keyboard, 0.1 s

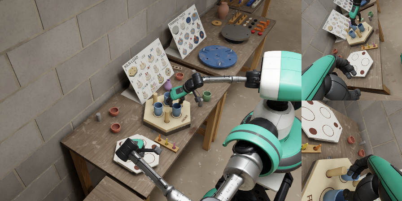R 133 1121 1162, -2 96 28, -99 3 -15, 30, tips 15 24 124, 24 70 125, 6 69 125, -10 40 66, -21 39 60. L -53 955 665, 6 100 -3, -7 -2 -100, 31, tips 15 -24 125, 24 -69 126, 6 -69 126, -10 -40 66, -21 -39 59. Base. Camera 1322, -1 68 73, 100 1 0

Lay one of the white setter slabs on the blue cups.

R> a3 r2 s11 i3 q6 l1 thumb 0 2 0 index -1 1 0 middle 0 -1 -1 L> d2 f13 w6 k1 e6 j3 x1 thumb 1 -2 0 index 0 1 -1 middle 0 1 -1
